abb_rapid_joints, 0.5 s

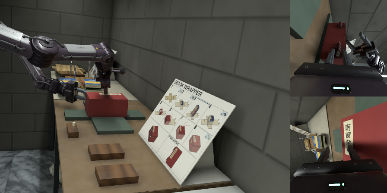R joints 69 1 -58 40 -59 -3 -64, 670 121 149, 21 69 -69, -1 -70 -71, 60. L joints 52 55 -105 89 41 8 -27, 586 157 86, 79 -62 -7, 0 -12 99, 26. Torso joints 741. Base. Camera 365 -1248 457, 35 90 -24, 93 -34 11
T_ROB_R: MoveAbsJ [69.2,1.4,-57.8,39.8,-58.7,-2.9,-63.7], vmax, fine, tool0;
T_ROB_R: g_MoveTo 59.7;
T_ROB_L: MoveAbsJ [51.6,54.6,-105.5,88.7,41.5,7.9,-26.6], vmax, fine, tool0;
T_ROB_L: g_MoveTo 26.3;
Set_torso [741.2];
Set_base [0.0,0.0,0.0];

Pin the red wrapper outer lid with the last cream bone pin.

T_ROB_R: MoveAbsJ [69.3,1.3,-57.8,39.7,-58.9,-2.9,-63.7], vmax, fine, tool0;
T_ROB_R: g_MoveTo 60.1;
T_ROB_L: MoveAbsJ [51.6,60.4,-108.5,100.2,43.0,2.3,-28.3], vmax, fine, tool0;
Set_torso [739.8];
